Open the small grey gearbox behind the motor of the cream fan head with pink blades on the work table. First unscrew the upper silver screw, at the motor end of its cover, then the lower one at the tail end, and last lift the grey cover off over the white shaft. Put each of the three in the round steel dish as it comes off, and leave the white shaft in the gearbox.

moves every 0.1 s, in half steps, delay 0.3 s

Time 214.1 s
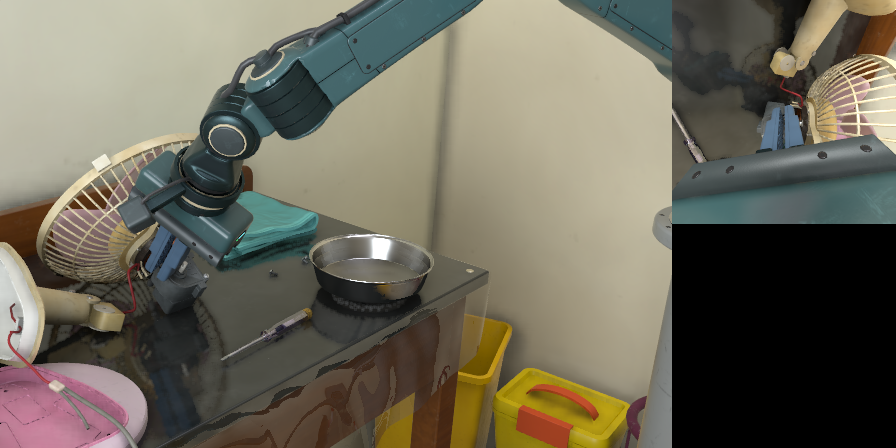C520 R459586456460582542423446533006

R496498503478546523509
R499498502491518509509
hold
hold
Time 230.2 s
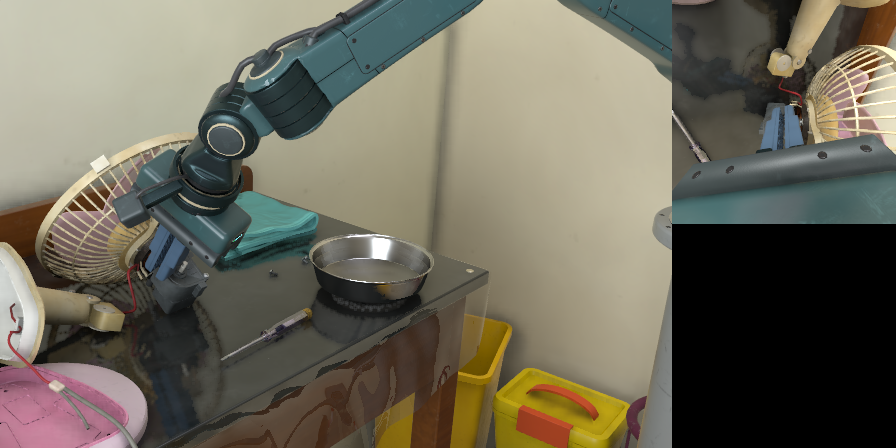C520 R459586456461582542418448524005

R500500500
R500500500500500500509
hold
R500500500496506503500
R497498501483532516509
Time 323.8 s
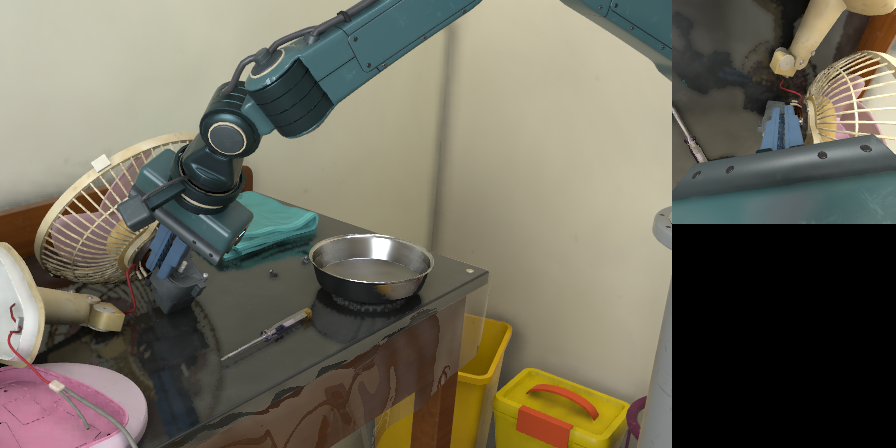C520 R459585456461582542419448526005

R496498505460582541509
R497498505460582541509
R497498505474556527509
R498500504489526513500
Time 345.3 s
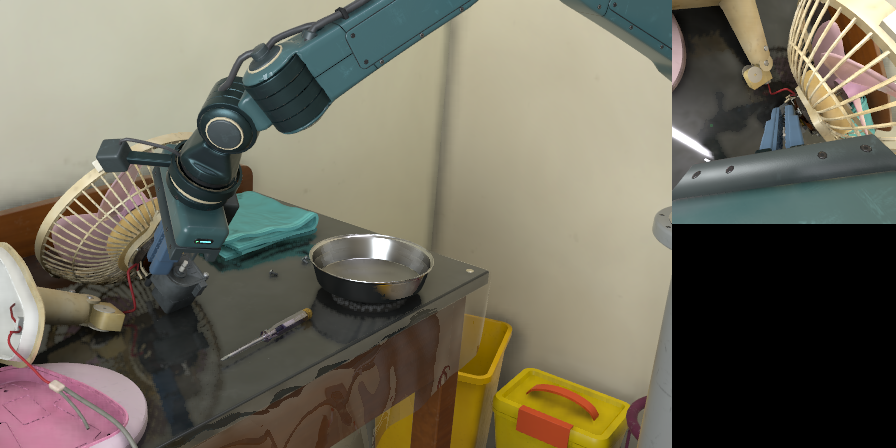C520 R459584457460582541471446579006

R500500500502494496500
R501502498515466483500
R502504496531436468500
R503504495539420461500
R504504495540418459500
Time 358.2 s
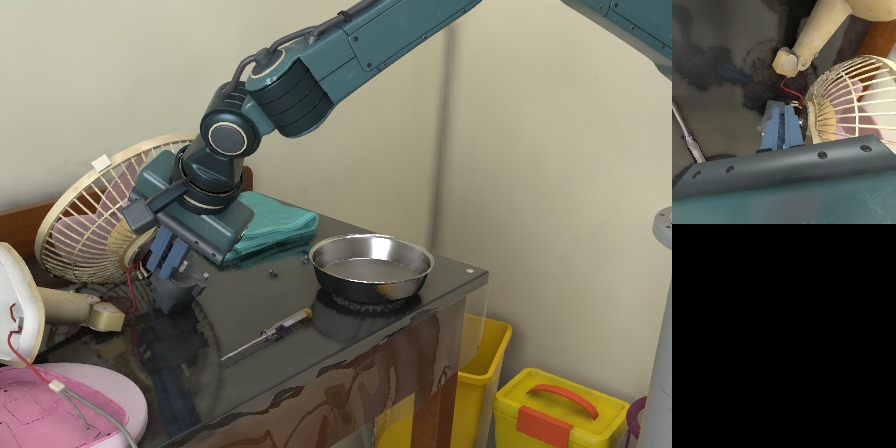C520 R459585456461582541417449523005

R497496505461582543509
R498498504471562533500
R499500502486530515500
R499500502
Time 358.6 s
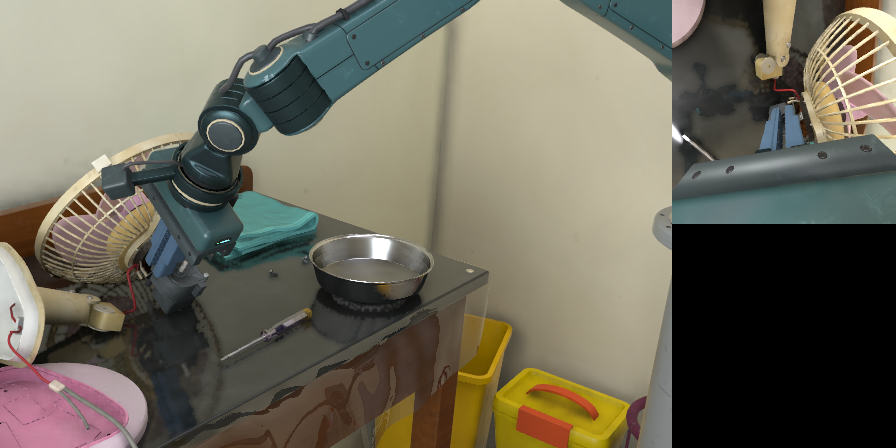C520 R459585456460582541457444571006

hold
R499500502500500500490
hold
hold
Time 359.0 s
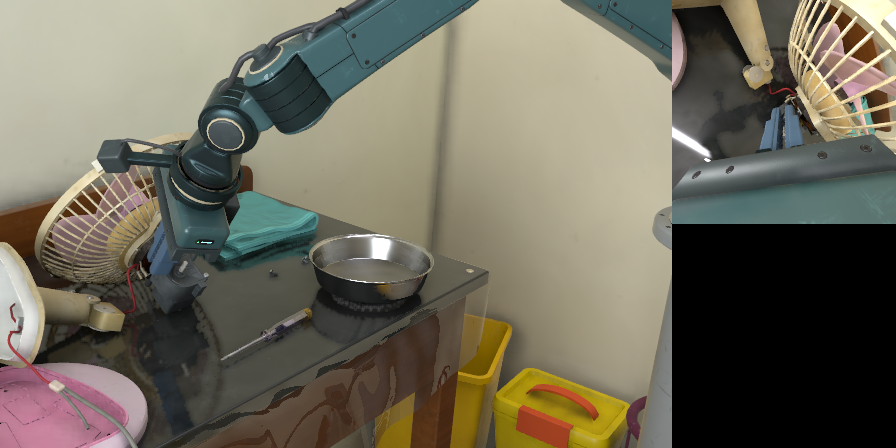C520 R459585456460582541471446579006

R500502500511478487500
R502502496526446473500
R504504495536424462500
R504504495541416457500
R504502495533432465500
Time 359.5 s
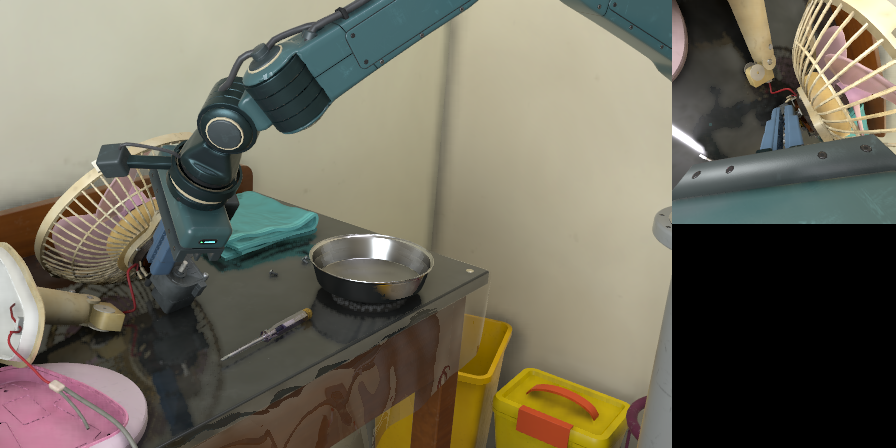C520 R459585456460582541446443562005

R502502496519462480500
hold
hold
hold
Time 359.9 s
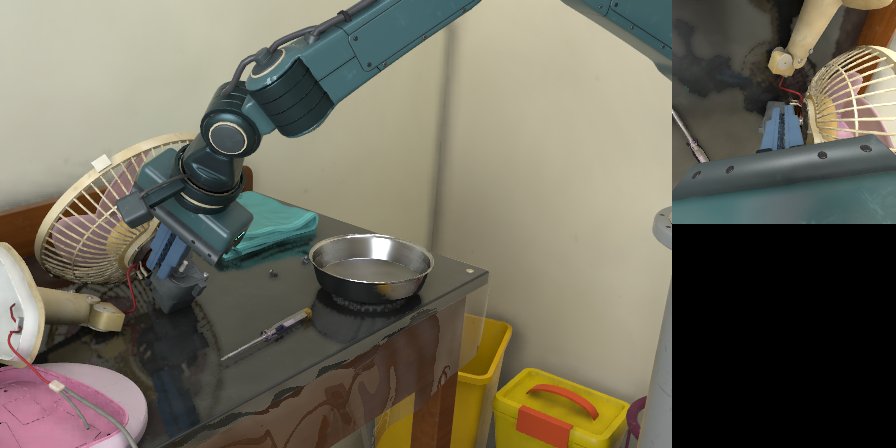C520 R459585456460582542418448524005

R500500500500500500509
R500500500496504503500
R499498502483534516500
R496498503469564532509
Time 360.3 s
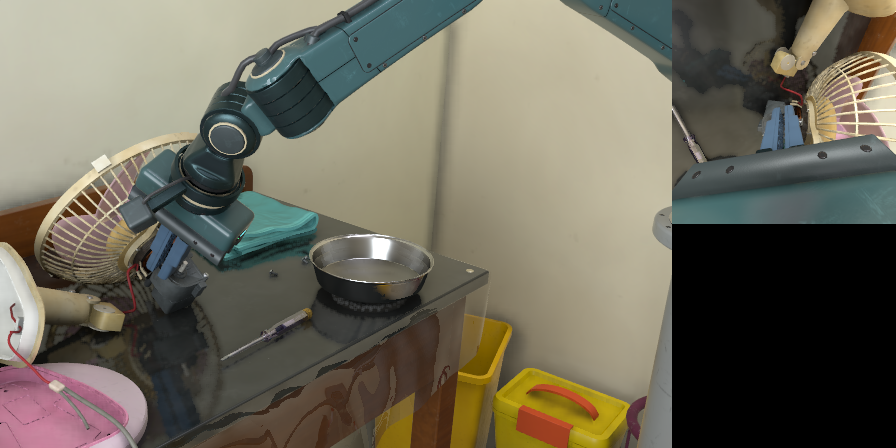C520 R459585456461582542418448524005

R496498505460580541509
R497496505459582543509
R498498504473558529509
R499498502489526513500
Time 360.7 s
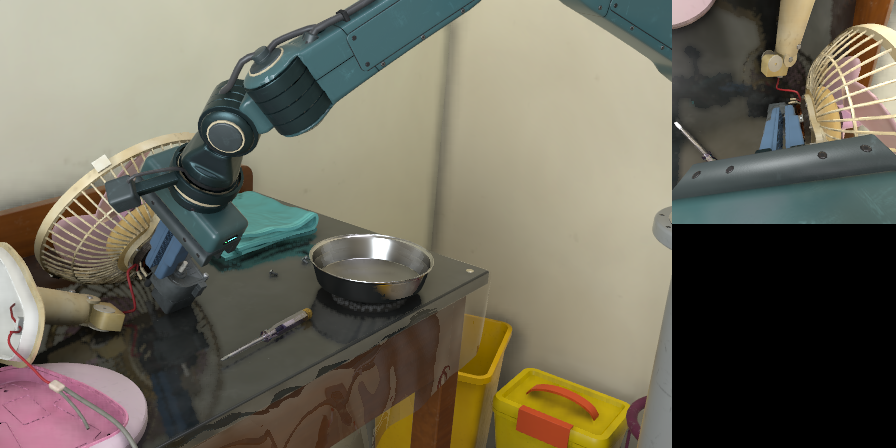C520 R459585456461582541445443561006

hold
hold
R499500502500500500490
R500500500502496496500
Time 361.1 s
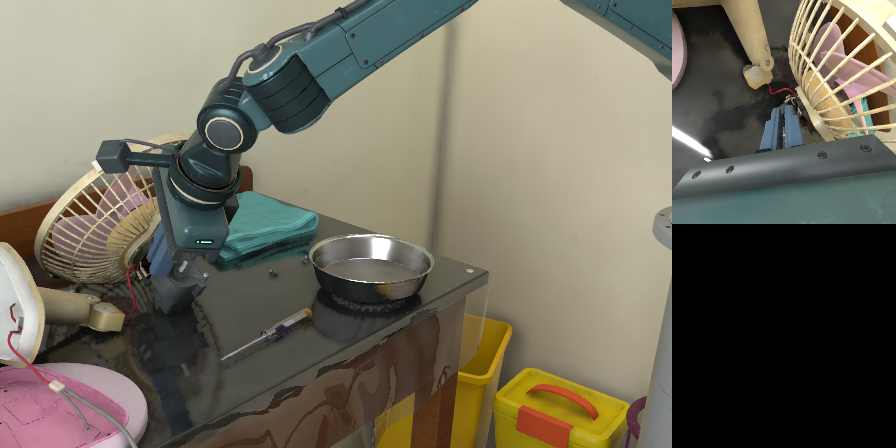C520 R459585456460582541470446579006

R503502499515468483500
R504502497530438470500
R504502495539422461500
R503502495541418457500
R502502496528438469500
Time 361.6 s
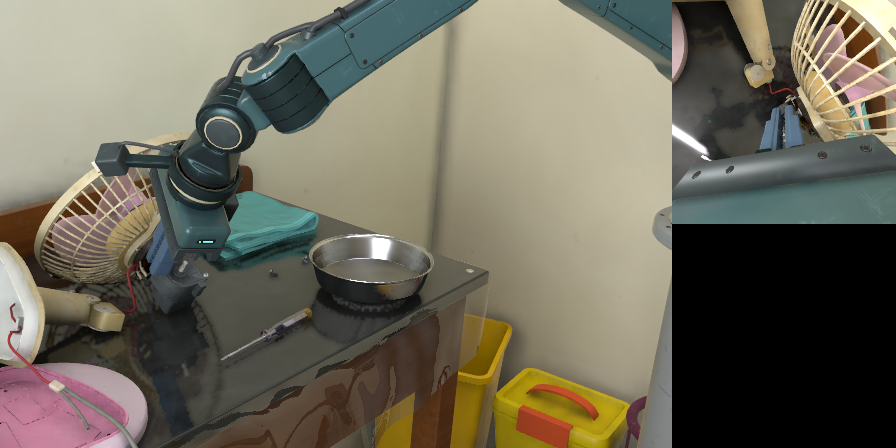C520 R459585456461582541455444569005

R501500498511472486500
hold
hold
R500500500500500500509
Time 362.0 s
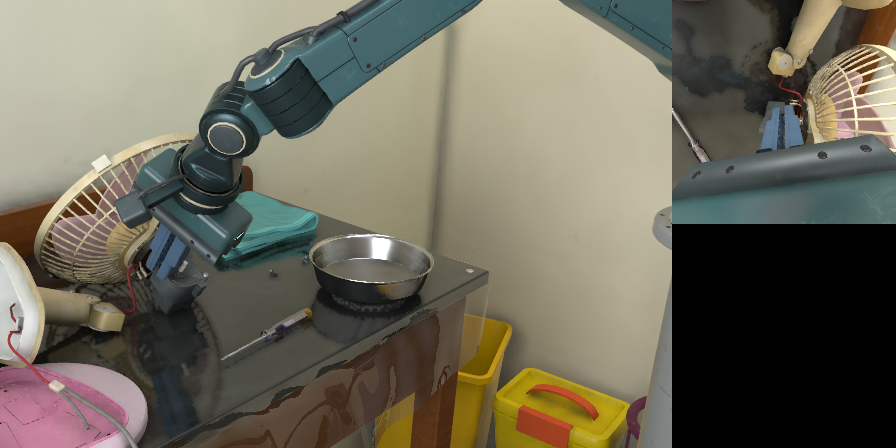C520 R459585456460582541418448525005

R500500500498506504500
R497498501485534517500
R496498503469564532500
R496496503460578541500
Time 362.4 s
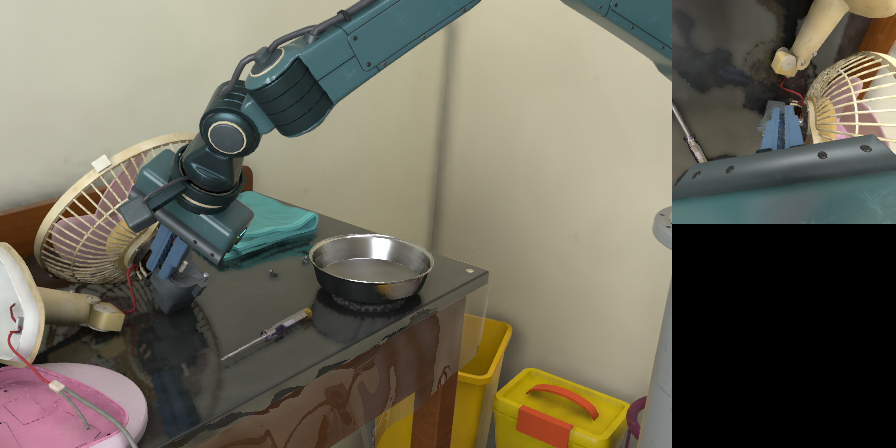C520 R459585456461582541418448525005

R497496505462580542500
R498498504473558529500
R499500502487528514500
R499500502498506504509
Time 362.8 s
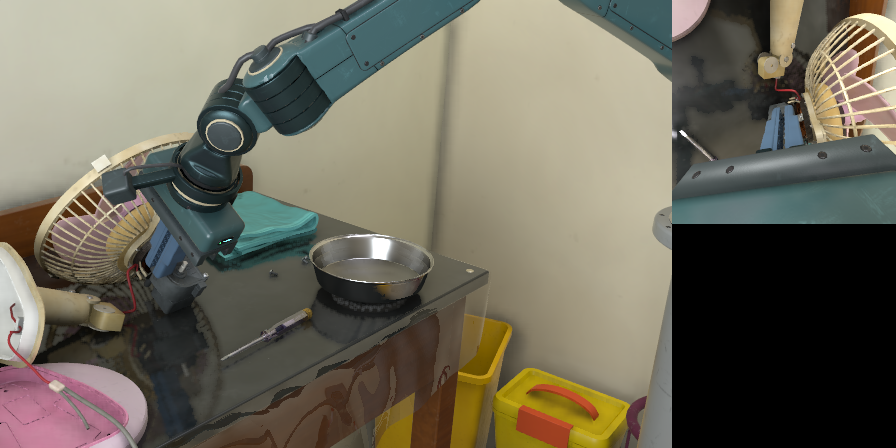C520 R459585456460582541451443566005

R500500500500500500509
R500500500500500500509
R500500500500500500509
hold
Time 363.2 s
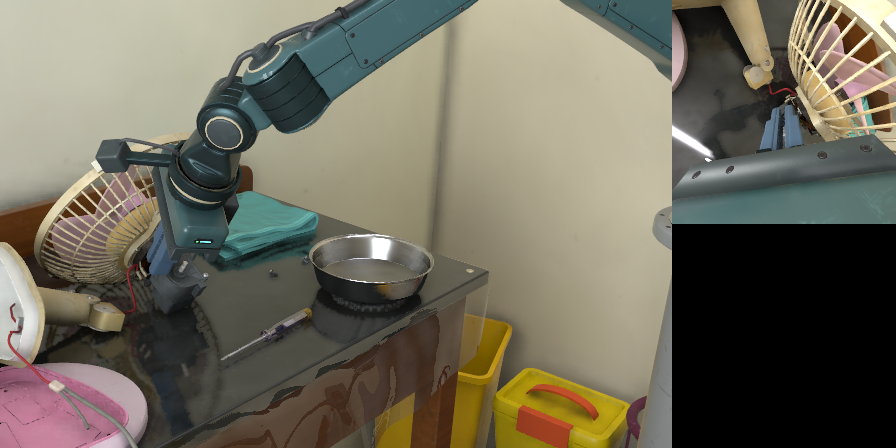C520 R458585456461582541471446579006

R500500500500500500509
hold
R500500500500500500490
hold
R500500500501498498500
R501502498512476488500
R502502496526444473500
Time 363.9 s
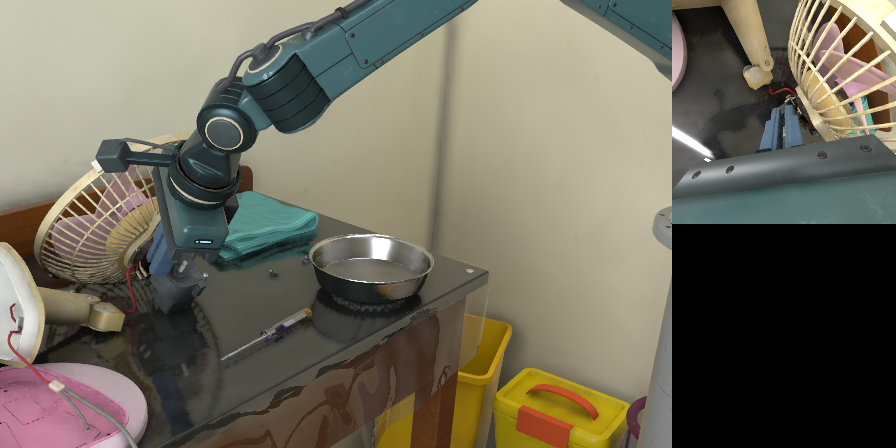C520 R458585456461582541471446579006

R504504497537422460500
R504504495541418457500
R504502497534430466500
R503502499519460478500
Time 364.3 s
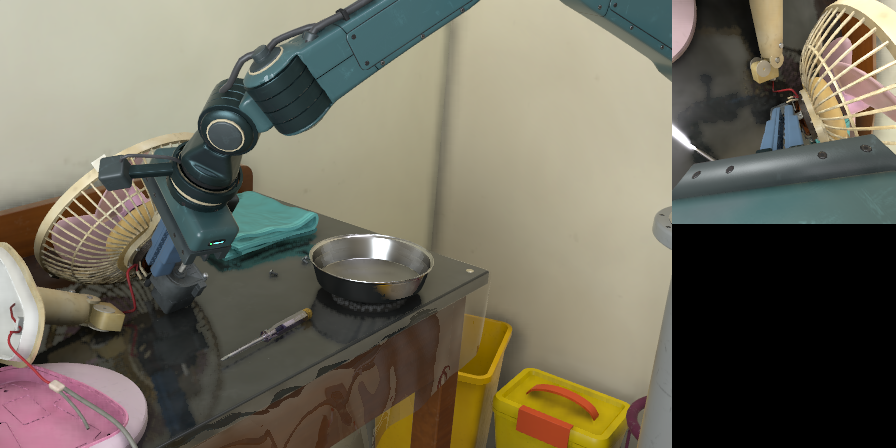C520 R459585456461582541433444548005

hold
hold
R501500498500500500509
R500500500496504503500
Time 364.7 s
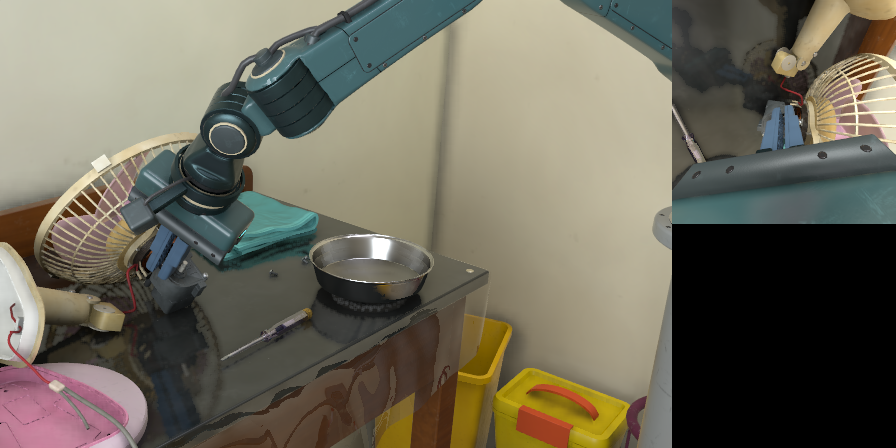C520 R459585456461582542417449522005

R497498501483532516500
R496498503469564532500
R496498505462580542509
R497496505461582543509
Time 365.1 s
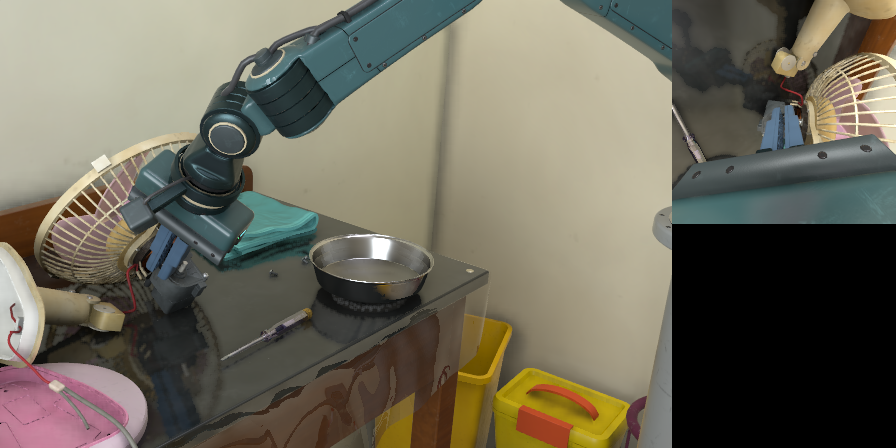C520 R459585456461582541421447531005

R498498504469562532509
R499498502484530515509
R499500502496508503509
hold
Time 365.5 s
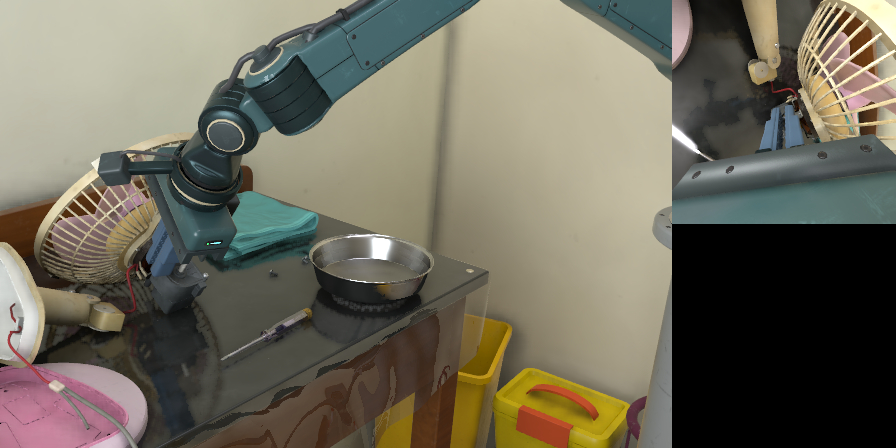C520 R458585456460582541467445577006

hold
R500500500500500500490
R500500500504494497500
R501502498517466484500
R502502496531436468500
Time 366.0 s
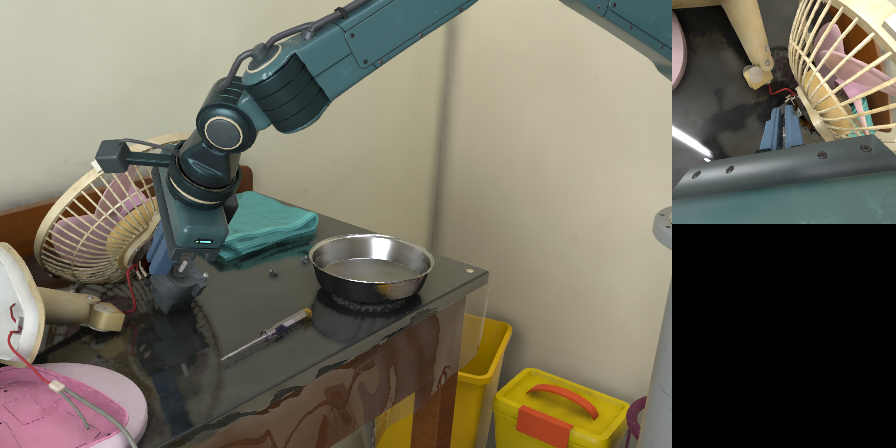C520 R458585456461582541470446579006

R504504495537422460500
R504504495541416457500
R504502497531438468500
R501502498514470485500
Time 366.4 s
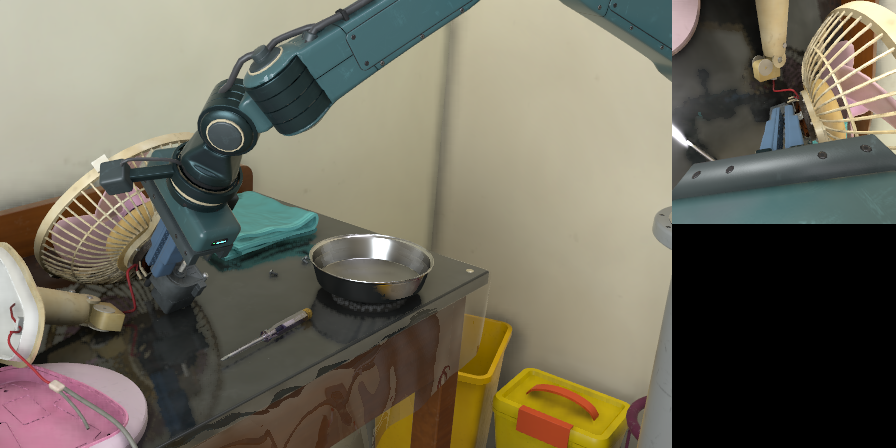C520 R459585456460582541435443550005

R501500498
hold
hold
R500500500500500500509
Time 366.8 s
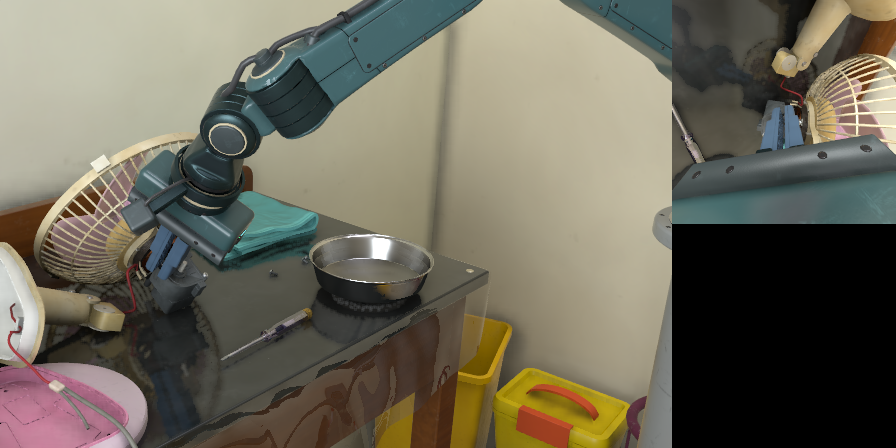C520 R459585456460582542417449521005

hold
R500500500497506501500
R497498501483534516509
R496498503469564532509
